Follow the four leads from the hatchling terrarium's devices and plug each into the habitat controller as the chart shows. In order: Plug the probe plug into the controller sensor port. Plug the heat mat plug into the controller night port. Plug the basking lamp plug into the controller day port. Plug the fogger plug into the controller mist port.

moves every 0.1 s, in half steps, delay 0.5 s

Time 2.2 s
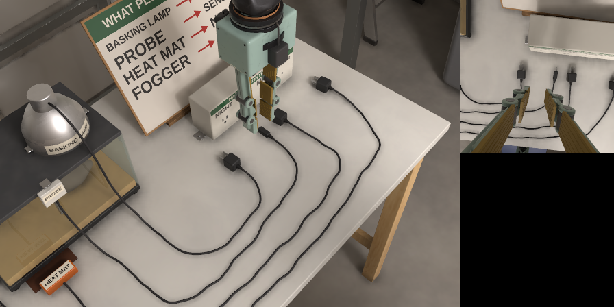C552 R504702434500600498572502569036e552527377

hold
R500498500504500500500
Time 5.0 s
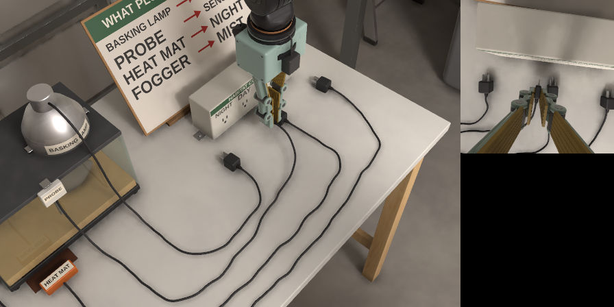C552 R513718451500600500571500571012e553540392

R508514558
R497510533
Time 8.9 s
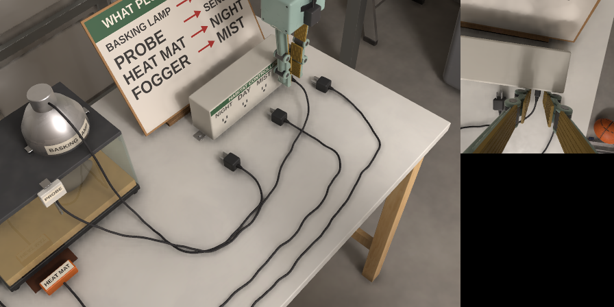C552 R524715478500600500570500572029e564548404

R479528444
R488520468
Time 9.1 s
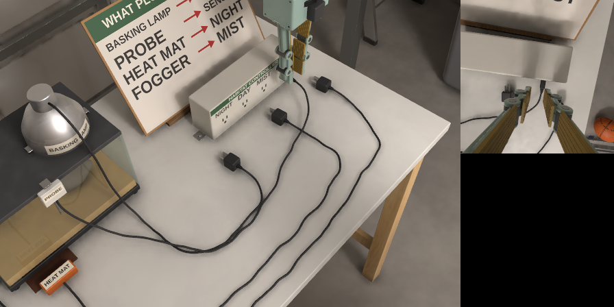C552 R523712471499600500570500571042e563542400

hold
hold
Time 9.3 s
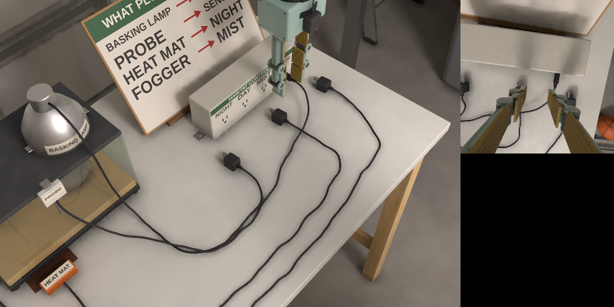C552 R520712462500600501570500571050e560538395

hold
R501528498500490500490
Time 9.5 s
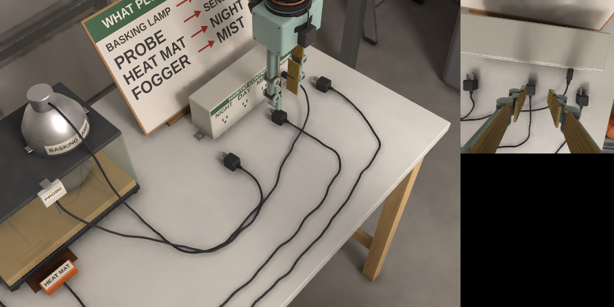C552 R517715456500600501571499570050e557538393

R502552497500482500500
R500562496500484500500
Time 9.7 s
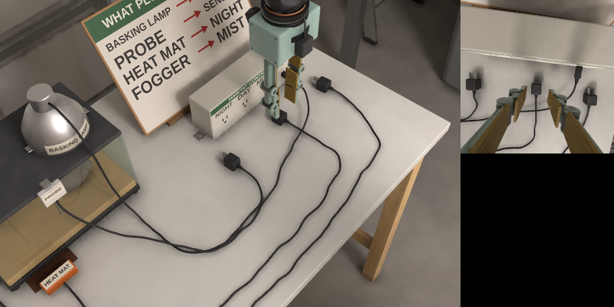C552 R517716454500600501571499571050e557538393

R500544500500492500500
R500522500
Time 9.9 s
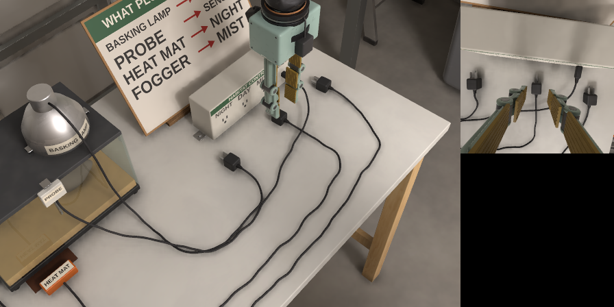C552 R517716454500600500571500571050e557538393

hold
hold
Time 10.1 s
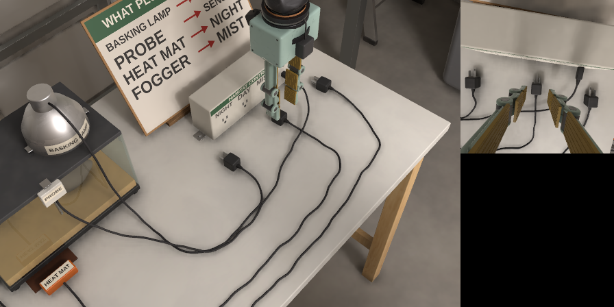C552 R517721454500600500566500575047e555542395

R500498500502500501473
hold
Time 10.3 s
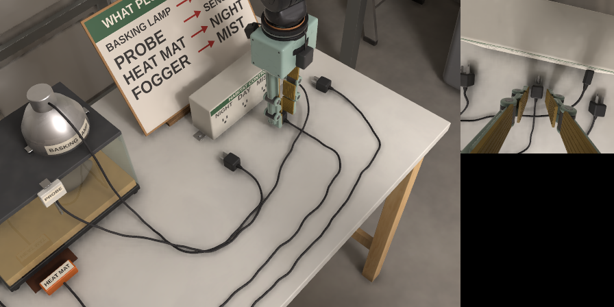C552 R517726454500600500563500577040e554545397

hold
hold
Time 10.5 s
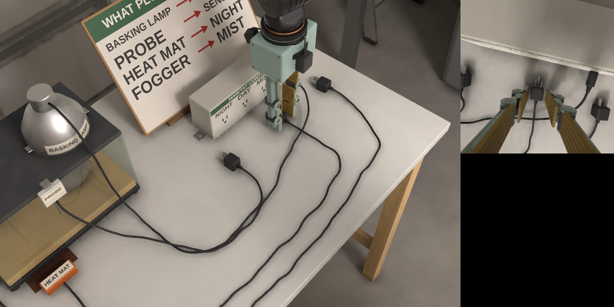C552 R517727454500600500563500577040e554546397

hold
hold
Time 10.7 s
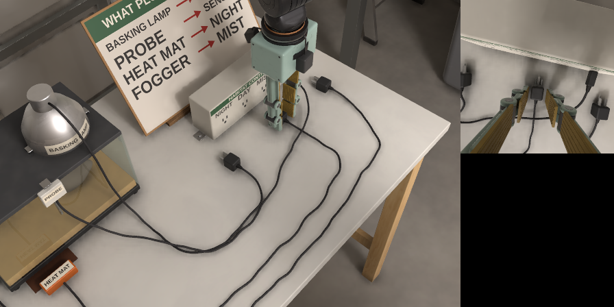C552 R517727454500600500563500577040e554546397

hold
hold
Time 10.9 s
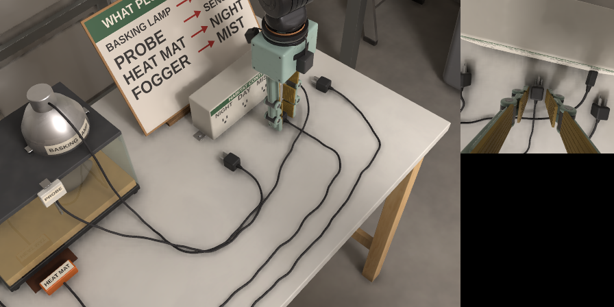C552 R517727454500600501563500577029e554546397

R492476493
R481454485500502500500
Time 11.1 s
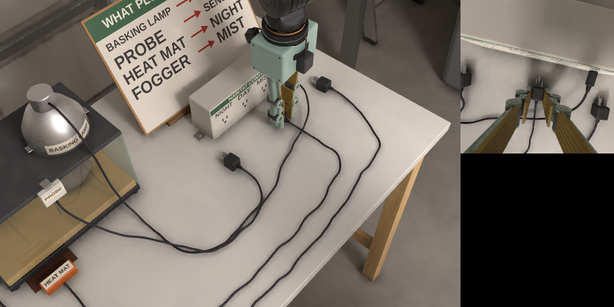C552 R517727454500600500563500577026e554546397

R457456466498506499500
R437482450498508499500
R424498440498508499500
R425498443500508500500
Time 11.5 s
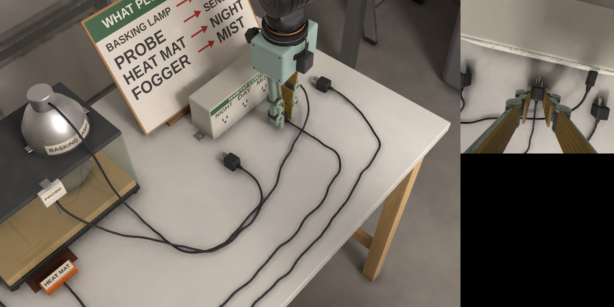C552 R517727454500600500563500577026e554544396

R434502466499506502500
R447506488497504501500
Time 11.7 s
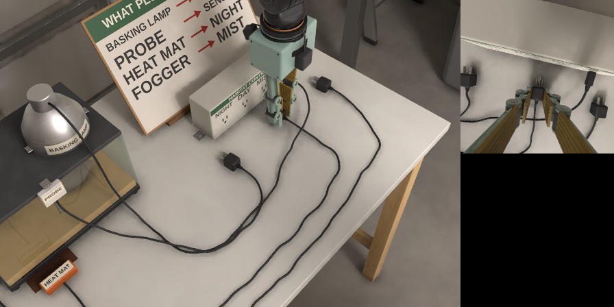C552 R514721452499600501564500577027e553541392

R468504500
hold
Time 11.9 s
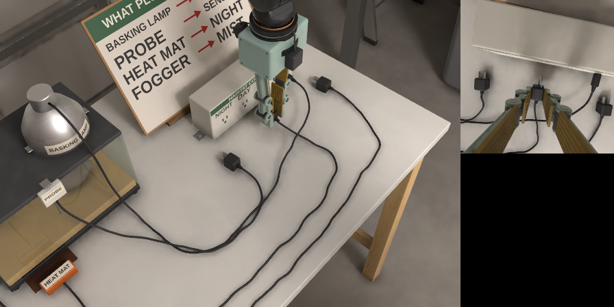C552 R507720446500600500567500575028e547540388

hold
hold
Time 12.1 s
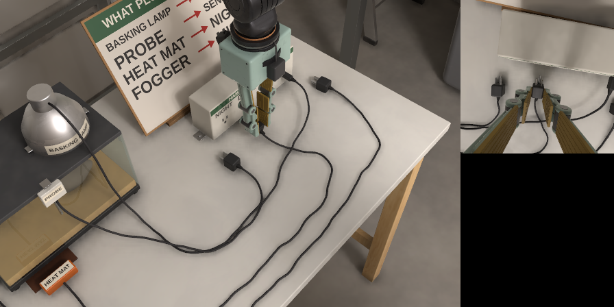C552 R499720440501600501569499573026e543541385

R504510498
R505518496500500500524
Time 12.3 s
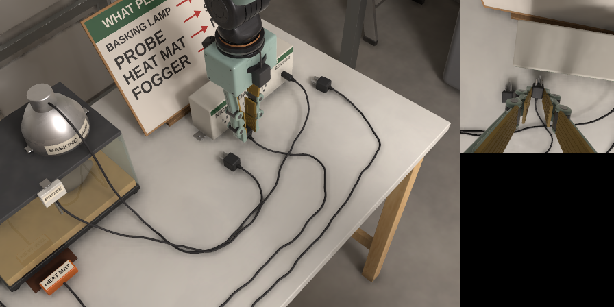C552 R494720440502600500570499572026e540543385

R504518498
R501506498
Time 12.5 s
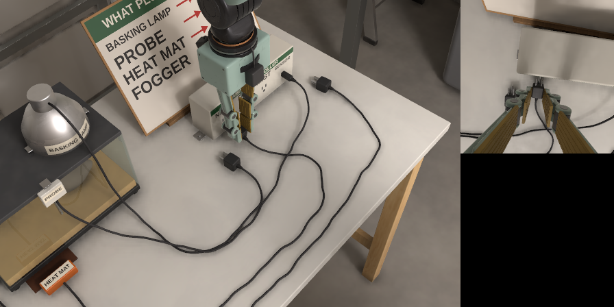C552 R493720440501600500570499572026e541543385

hold
hold
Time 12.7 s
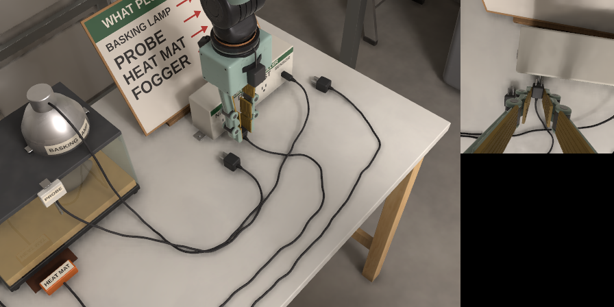C552 R494721440500600500570500572026e541543385

hold
hold
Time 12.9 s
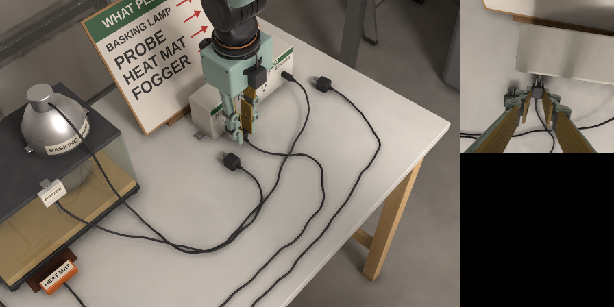C552 R494723439500600500570500572030e540544386

hold
R502506501500486500500
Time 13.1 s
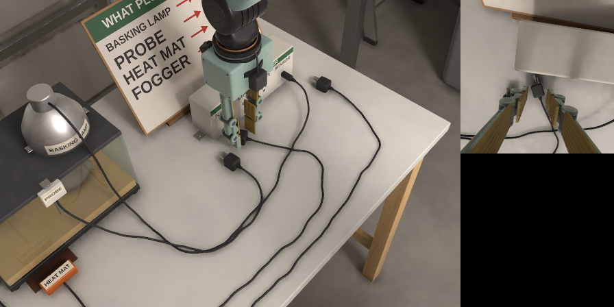C552 R494723439500600500570500572050e540544386

R501512503500472500500
R502516504500466500500
R502514504500466500500
R501510503500466500500
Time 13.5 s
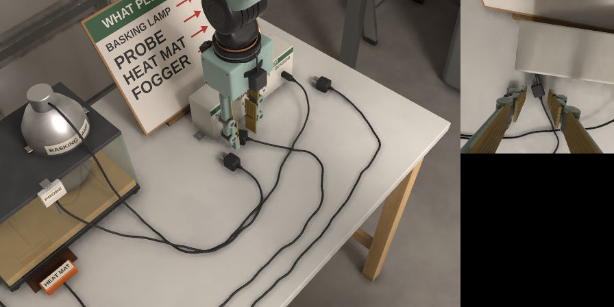C552 R494723439500600500570500572050e540544386

R498508503500468500500
R499506502500480500500
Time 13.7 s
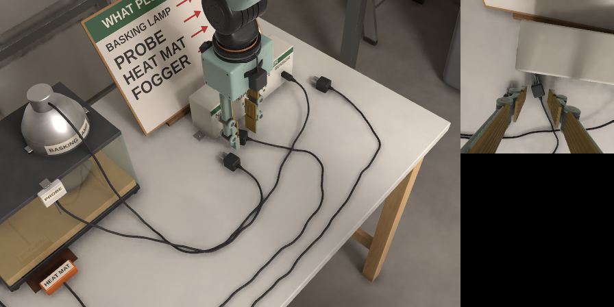C552 R494724439500600500565500576050e540545386

R502502501502492501500
hold
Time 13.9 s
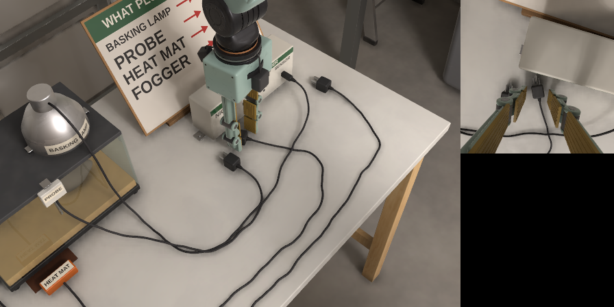C552 R495726440500600500555500584050e540546387

R500498500500500500463
hold
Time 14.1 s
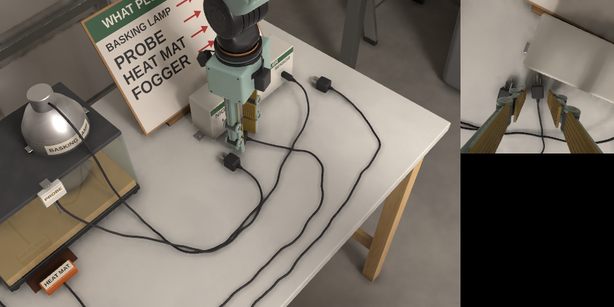C552 R495727440500600500544500590050e539547387

hold
hold
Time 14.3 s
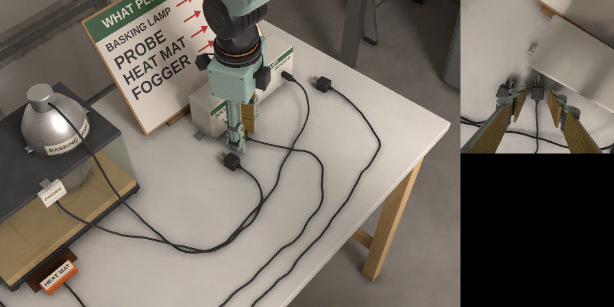C552 R495727440500600500538500593050e539547387

hold
hold
